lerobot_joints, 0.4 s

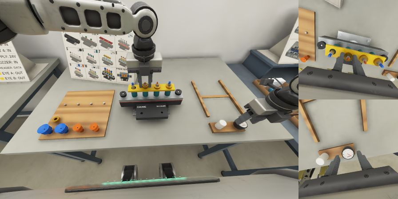R joints 118 104 -124 129 81 -89 27, 271 -403 59, 0 0 -100, 0 -100 0, 53. L joints 106 13 -102 94 105 -81 78, 414 -3 144, 1 0 -100, -1 -100 0, 26. Torso joints 388. Base. Head -3 52. Camera 115 -4 425, 61 -3 -79, -5 -100 0
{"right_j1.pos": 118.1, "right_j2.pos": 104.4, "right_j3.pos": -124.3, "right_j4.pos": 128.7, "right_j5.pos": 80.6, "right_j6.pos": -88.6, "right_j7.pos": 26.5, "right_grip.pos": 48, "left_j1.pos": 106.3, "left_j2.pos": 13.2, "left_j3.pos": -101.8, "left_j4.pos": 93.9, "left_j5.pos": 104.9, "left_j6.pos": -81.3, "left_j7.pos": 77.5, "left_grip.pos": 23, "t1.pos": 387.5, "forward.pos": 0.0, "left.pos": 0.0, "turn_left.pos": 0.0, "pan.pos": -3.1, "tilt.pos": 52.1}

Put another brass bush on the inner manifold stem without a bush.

{"right_j1.pos": 118.2, "right_j2.pos": 104.5, "right_j3.pos": -124.2, "right_j4.pos": 128.8, "right_j5.pos": 80.6, "right_j6.pos": -88.7, "right_j7.pos": 26.5, "right_grip.pos": 48, "left_j1.pos": 106.7, "left_j2.pos": 13.2, "left_j3.pos": -101.3, "left_j4.pos": 93.8, "left_j5.pos": 105.6, "left_j6.pos": -81.9, "left_j7.pos": 77.4, "left_grip.pos": 14, "t1.pos": 387.4, "forward.pos": -0.1, "left.pos": 0.0, "turn_left.pos": 0.0, "pan.pos": -3.0, "tilt.pos": 52.0}
